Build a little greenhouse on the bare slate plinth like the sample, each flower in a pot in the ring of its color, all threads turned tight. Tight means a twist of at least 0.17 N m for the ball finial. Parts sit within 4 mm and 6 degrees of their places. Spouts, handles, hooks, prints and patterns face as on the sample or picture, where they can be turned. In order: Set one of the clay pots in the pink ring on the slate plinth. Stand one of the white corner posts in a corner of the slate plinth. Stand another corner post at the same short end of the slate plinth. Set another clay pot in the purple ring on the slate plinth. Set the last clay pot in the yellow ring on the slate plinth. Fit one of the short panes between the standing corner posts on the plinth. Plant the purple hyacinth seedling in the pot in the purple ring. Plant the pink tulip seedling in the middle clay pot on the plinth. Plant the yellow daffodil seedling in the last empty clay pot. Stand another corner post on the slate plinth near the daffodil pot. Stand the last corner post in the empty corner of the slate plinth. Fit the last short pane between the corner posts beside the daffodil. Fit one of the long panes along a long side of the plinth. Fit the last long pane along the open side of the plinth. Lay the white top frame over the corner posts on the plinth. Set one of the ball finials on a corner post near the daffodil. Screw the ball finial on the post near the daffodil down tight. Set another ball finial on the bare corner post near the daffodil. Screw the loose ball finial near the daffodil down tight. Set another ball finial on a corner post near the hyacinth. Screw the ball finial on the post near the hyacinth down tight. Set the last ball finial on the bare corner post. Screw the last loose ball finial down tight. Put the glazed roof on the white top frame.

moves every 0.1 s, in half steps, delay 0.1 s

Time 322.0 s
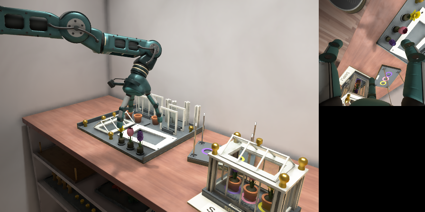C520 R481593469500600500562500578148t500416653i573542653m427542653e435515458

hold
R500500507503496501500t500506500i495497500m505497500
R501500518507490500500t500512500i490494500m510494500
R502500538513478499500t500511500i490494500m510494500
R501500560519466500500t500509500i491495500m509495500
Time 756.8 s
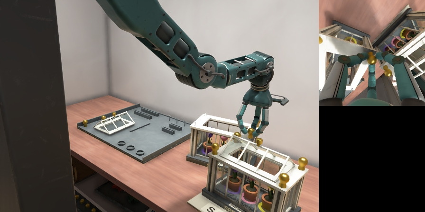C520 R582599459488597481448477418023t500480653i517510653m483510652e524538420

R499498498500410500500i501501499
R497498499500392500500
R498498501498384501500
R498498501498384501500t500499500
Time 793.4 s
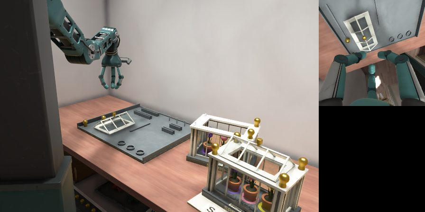C520 R445588555501598478502478403034t500475653i522513652m478513653e430538488

R499502503
hold
hold
hold
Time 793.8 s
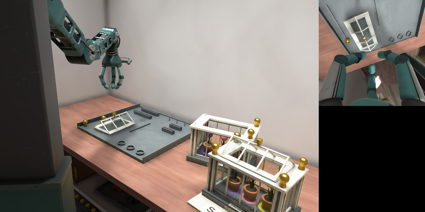C520 R445588556501597478502478403034t500475653i522513652m478513653e430538487

R492508498504500500500t500499500i501501500m499501500
R481520500510498501500
R462536500515496502500
R449550501523494503500
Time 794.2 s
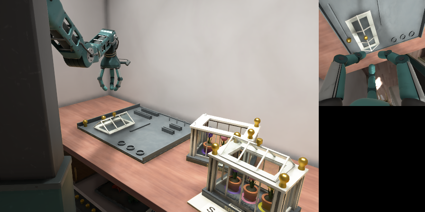C520 R443591555501598482503482402036t500474653i523513652m477513653e429540485

R434566500527492502500
R428574497533492504500
R423578497535492504500
R425578499535492504500
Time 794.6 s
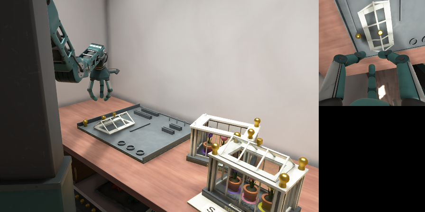C520 R429605556499600503508503400036t500474653i523513652m477513653e422551474

R427574500533492504500
R434568500530492503500
R447556502525494503500
R458544500520496502500
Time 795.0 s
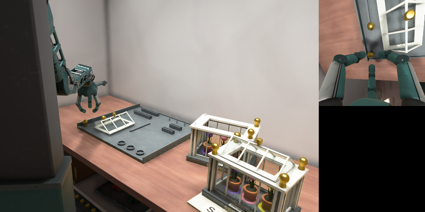C520 R414620557496597525514525404036t500474653i523513652m477513653e416559461

R472530501515496502500
R483520499510498501500
hold
hold
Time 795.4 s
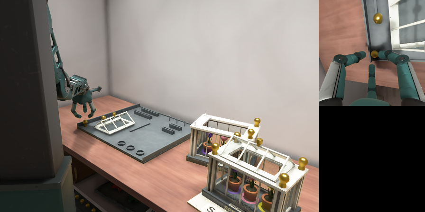C520 R408626557495594534515534407036t500474653i523513652m477513653e415561457

hold
hold
R500500500
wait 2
R499512503
R498526504
R498542504501500502500
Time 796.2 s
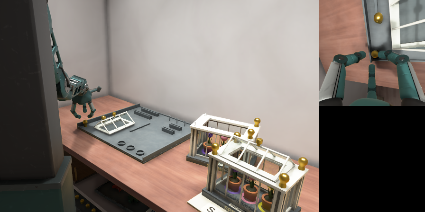C520 R408627557495594534515534407036t500474653i523513652m477513653e414561458

R498548501
R500540500500500500500
R500524500
R502512499
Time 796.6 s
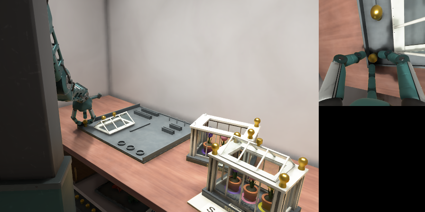C520 R408635557494594534515534407036t500474653i523513652m477513653e414559462

hold
hold
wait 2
Rt500506500i496498500m505497500
hold
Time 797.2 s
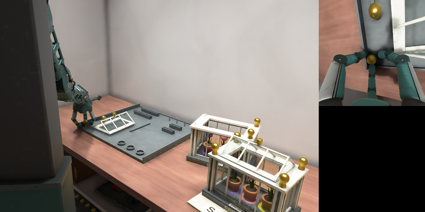C520 R408637557494594534515534407036t500474653i523513652m477513653e414558463

Rt500506500i496498500
R499502498t500507499i496497500m505497500
Rt500507499i496498500m505497500
Rt500507499i496497500m505497500
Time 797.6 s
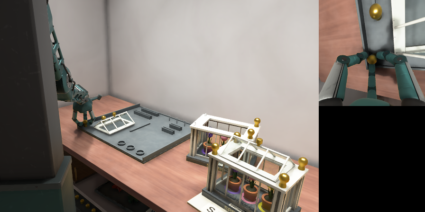C520 R408636558494594534515535407025t500479653i519511653m482510653e414558463

Rt500506500i499500500m501499500
Rt500504498i496498498m504498498
Rt500507496i492495496m509495495
Rt500510495i488493494m513493493
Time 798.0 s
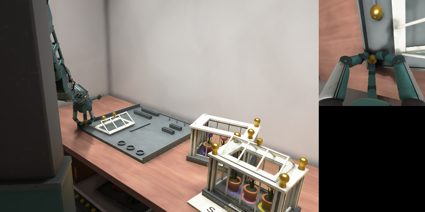C520 R408636558494594535515535408021t500482654i517510653m484509654e414558463

R501498497t500510495
R504486495
R515468491
R532448483
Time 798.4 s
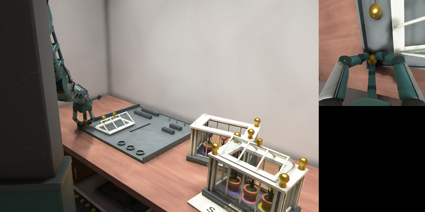C520 R408635557494594534515534407019t500483652i516509652m485509653e415559461

R551440472
R569440460
R584448454500502500500
R589454450
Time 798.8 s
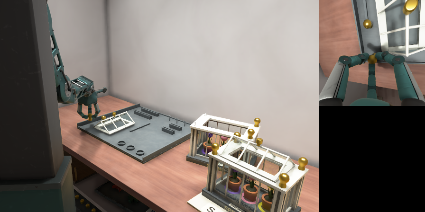C520 R418624551494594534515534407019t500483652i516509652m485509653e417563451

R591462449
R593468448
R594474447
R594476447499502498500
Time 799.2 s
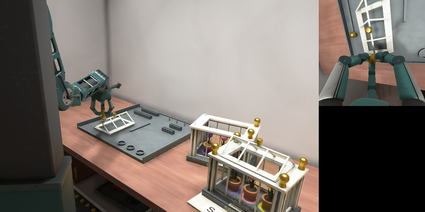C520 R437616541494594534514535407019t500483652i516509652m485509653e421565442

R594476447
R594476447
R596476446
R597476448500502500500
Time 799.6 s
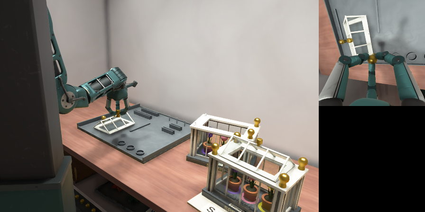C520 R457610529495594534514534407019t500483652i516509652m485509653e425565439

R595476449
R594476447
R596476446
R596476446497502499500
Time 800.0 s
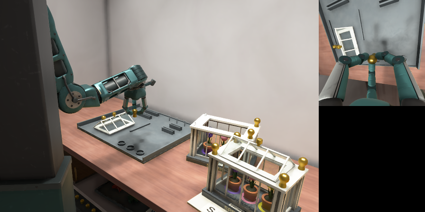C520 R477605518495594535513535407019t500483652i516509652m485509653e432564439

R594476447
R594476447
R593476446500502500500
R595474445i488494494m512494494
